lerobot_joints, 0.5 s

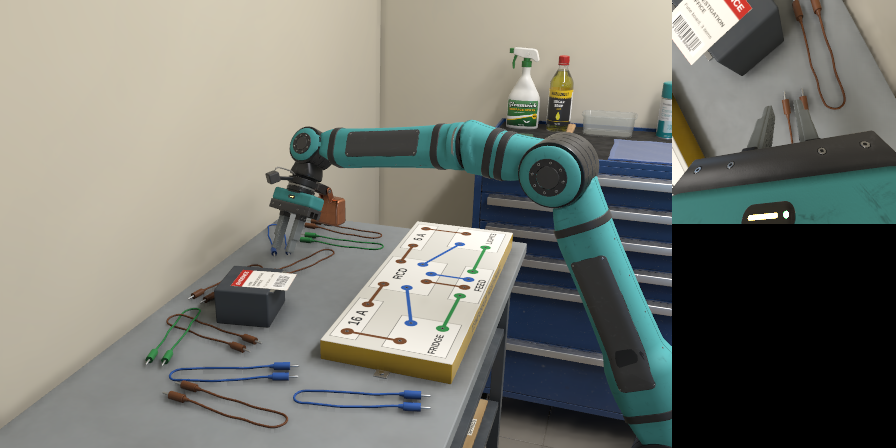R joints 36 22 77 30 80 89, 789 -396 79, 31 37 -87, 77 -64 0, 28. Base. Camera 721 1123 703, -3 -93 -35, -100 4 -1
{"j1.pos": 36.0, "j2.pos": 21.6, "j3.pos": 76.9, "j4.pos": 29.6, "j5.pos": 80.4, "j6.pos": 88.8, "grip.pos": 25, "forward.pos": 0.0, "left.pos": 0.0, "turn_left.pos": 0.0}

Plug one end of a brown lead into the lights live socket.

{"j1.pos": 36.2, "j2.pos": 21.6, "j3.pos": 81.0, "j4.pos": 31.3, "j5.pos": 76.5, "j6.pos": 87.2, "grip.pos": 22, "forward.pos": -0.1, "left.pos": 0.1, "turn_left.pos": 0.0}
